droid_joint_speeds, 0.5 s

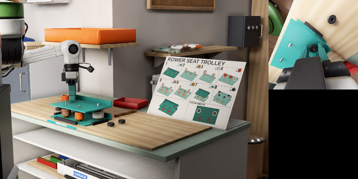R joints -25 75 80 98 -76 -102 -161, 750 -199 91, 0 0 -100, 100 0 0, 35. Torso joints 428. Base. Camera -1092 -309 449, 98 -9 -17, -9 -100 0

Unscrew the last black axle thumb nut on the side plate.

[-0.01, 0.12, 0.11, 0.00, -0.10, 0.12, 1.85, 0.63, -0.003, 0.000, 0.000, 0.000]
